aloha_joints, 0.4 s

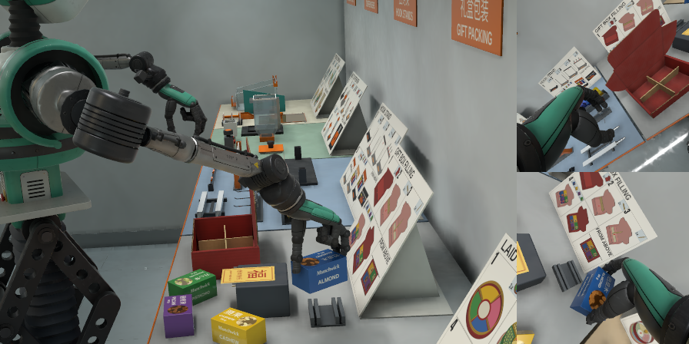R joints 28 90 -54 111 53 -33 33, 429 -411 161, 3 -9 -100, 99 13 1, 89, tips 15 -5 125, 24 98 126, 6 98 125, -10 42 56, -22 42 51. L joints 31 87 -33 123 83 -52 6, 417 281 293, -1 -1 -100, -87 50 0, 45, tips 15 -17 125, 24 -77 126, 7 -77 126, -10 -41 66, -21 -39 59. Torso joints 406. Base. Camera -198 -1546 697, 40 88 -26, 90 -43 -6
[0.533, 1.517, -0.576, 2.154, 1.446, -0.912, 0.110, 0.46, 0.015, -0.017, 0.125, 0.024, -0.077, 0.126, 0.007, -0.077, 0.126, -0.010, -0.041, 0.066, -0.021, -0.039, 0.059, 0.491, 1.568, -0.945, 1.941, 0.918, -0.569, 0.578, 0.92, 0.015, -0.005, 0.125, 0.024, 0.098, 0.126, 0.006, 0.098, 0.125, -0.010, 0.042, 0.056, -0.022, 0.042, 0.051, 0.406, 0.000, 0.000, 0.000]

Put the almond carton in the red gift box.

[0.533, 1.516, -0.576, 2.155, 1.445, -0.912, 0.111, 0.46, 0.015, -0.017, 0.125, 0.024, -0.077, 0.126, 0.007, -0.077, 0.126, -0.010, -0.040, 0.065, -0.021, -0.039, 0.059, 0.462, 1.706, -0.936, 2.203, 1.100, -0.485, 0.270, 0.76, 0.015, 0.005, 0.127, 0.023, 0.094, 0.126, 0.006, 0.093, 0.125, -0.010, 0.043, 0.055, -0.021, 0.041, 0.051, 0.406, 0.000, 0.000, 0.000]
